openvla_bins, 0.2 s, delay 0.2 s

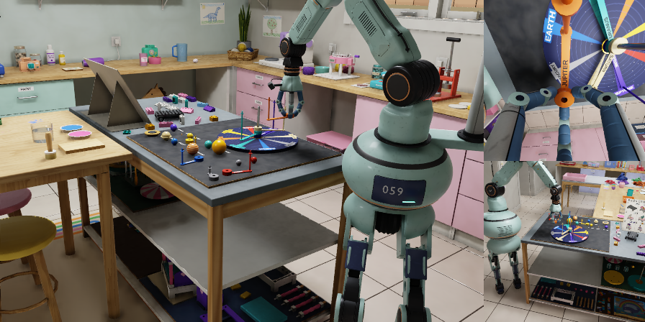R 186 -183 1799, -1 94 33, 4 -33 94, 27, tips 0 -21 147, 18 10 146, -19 11 147. Base. Camera 1331, 2 -94 -34

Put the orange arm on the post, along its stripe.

100 111 138 128 145 133 21 128 128 128 128 128 128 128 128 128 128 128 128
